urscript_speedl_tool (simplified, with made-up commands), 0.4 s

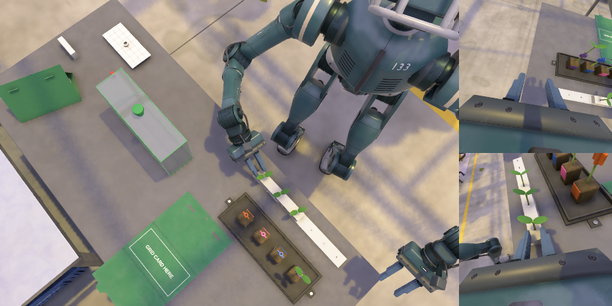R 92 1115 291, 45 64 -62, -80 -1 -60, 20. L 420 993 -48, -54 70 -47, -66 -1 75, 42. Base. Camera 1160, 0 95 30, 100 0 0

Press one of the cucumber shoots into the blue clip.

right: speedl(in_tool([0.022, -0.002, 0.036, 0.00, 0.00, 0.00]), a=5)
right: rq_move(210)
left: speedl(in_tool([0.000, 0.000, 0.000, 0.00, 0.00, 0.00]), a=5)
left: rq_move(158)
set_base([0.000, 0.000, 0.000])
